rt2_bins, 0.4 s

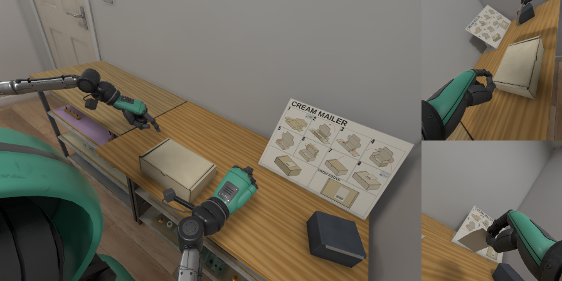R 474 -257 944, 83 -5 -56, 56 -2 83, 0, tips 15 40 123, 23 51 125, 6 51 124, -10 42 56, -22 42 51. L 453 156 892, 13 -11 -99, -74 65 -17, 0, tips 33 -78 94, 29 -110 121, 5 -40 64, -10 -37 58, -22 -37 55. Base. Camera 96 -361 1354, 67 41 -62, 60 -79 14

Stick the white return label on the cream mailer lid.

0 124 204 128 127 129 115 255 128 128 128 128 128 128 128 128 128 128 128 128 128 128 128 128 128 128 128 128 128 255 128 128 128 128 128 128 128 128 128 128 128 128 128 128 128 128 128 128
